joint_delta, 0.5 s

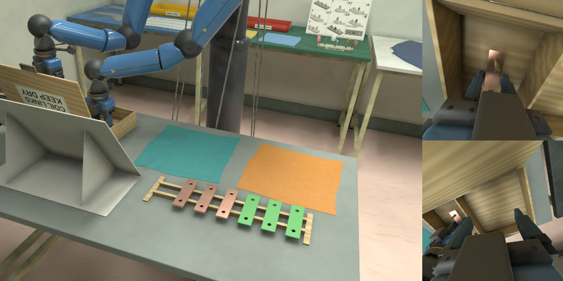R joints 12 16 94 0 -111 -12, 517 -312 145, 0 0 -100, 0 -100 0, 94. L joints -46 30 50 0 -80 58, 442 -155 18, 0 0 -100, 22 -98 0, 41. Torso joints 766. Base. Camera 1152 816 672, -71 -49 -51, -59 80 5

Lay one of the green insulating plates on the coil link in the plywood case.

R500500501500500500500 L499487562496448501512 B500500500
